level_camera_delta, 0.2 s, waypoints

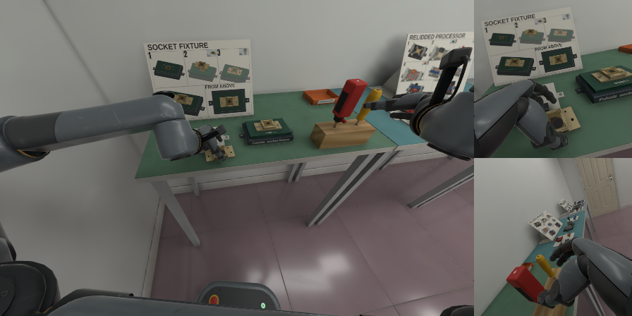R 368 192 367, -19 44 88, 98 0 21, 64, tips 17 6 124, 27 87 125, 6 87 124, -16 87 121. L -59 366 393, 43 88 22, 30 9 -95, 41, tips 17 -7 124, 27 -86 125, 6 -44 75, -13 -40 67. Base. Camera 402, 0 73 69, 100 0 0

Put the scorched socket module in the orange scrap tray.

R500500500500500500501t500500500i500500500m500500500r500500500 L500507500502499502501t500501500i500500500m500500501r500501501 B500500500
